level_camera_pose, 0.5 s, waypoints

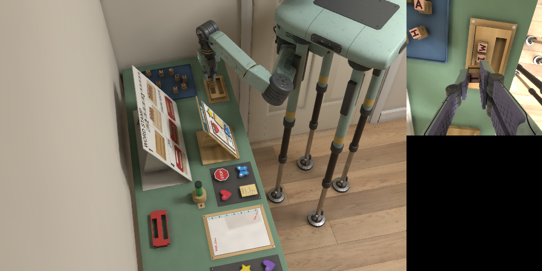R -44 1418 1444, -1 100 0, 95 1 30, 15. Base. Camera 2316, -4 79 62, 100 5 0
R489855611499600500595501530015 B500500500

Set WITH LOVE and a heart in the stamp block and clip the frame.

R492860610500600500598500518009
